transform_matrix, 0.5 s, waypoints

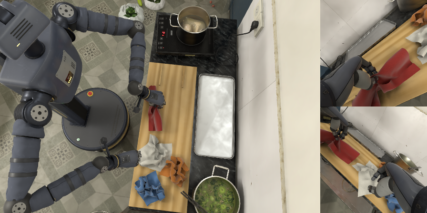R 443 -290 851, 12 18 -98, 94 29 17, 7, tips 15 31 125, 15 62 125, 7 43 74, -10 40 66, -21 39 60. L 516 -12 828, 0 0 -100, -100 -3 0, 2, tips 16 -40 123, 21 -56 125, 4 -57 125, -13 -53 122, -28 -55 109. Base. Camera 577 -389 2007, -4 30 -95, 99 14 1
right matrix: -0.314 0.942 0.121 0.443 0.940 0.289 0.183 -0.290 0.137 0.171 -0.976 0.851; gripper: 0.007; thumb: 0.015 0.031 0.125; index: 0.015 0.062 0.125; middle: 0.007 0.043 0.074; ring: -0.010 0.040 0.066; little: -0.021 0.039 0.060
left matrix: 0.034 -0.999 0.004 0.516 -0.999 -0.034 -0.004 -0.012 0.004 -0.004 -1.000 0.828; gripper: 0.002; thumb: 0.016 -0.040 0.123; index: 0.021 -0.056 0.125; middle: 0.004 -0.057 0.125; ring: -0.013 -0.053 0.122; little: -0.028 -0.055 0.109
base: 0.000 0.000 0.000

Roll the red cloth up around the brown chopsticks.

right index: 0.015 0.063 0.126
left matrix: -0.031 -1.000 0.004 0.521 -1.000 0.031 -0.003 -0.008 0.003 -0.004 -1.000 0.837; gripper: 0.000; thumb: 0.016 -0.042 0.122; index: 0.021 -0.053 0.124; middle: 0.004 -0.056 0.124; little: -0.027 -0.055 0.109
